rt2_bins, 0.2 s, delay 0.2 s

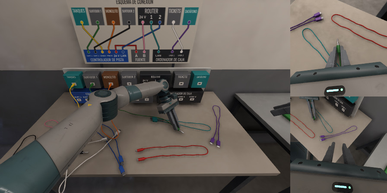R 510 -551 244, 47 33 -82, 57 -82 0, 30. L 608 -187 26, -43 -38 -82, -67 74 0, 13. Base. Head 0 36. Camera 140 -3 589, 81 0 -59, 0 -100 0

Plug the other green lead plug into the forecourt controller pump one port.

0 128 128 128 128 128 128 196 117 155 159 127 128 153 255 128 128 128 128 128
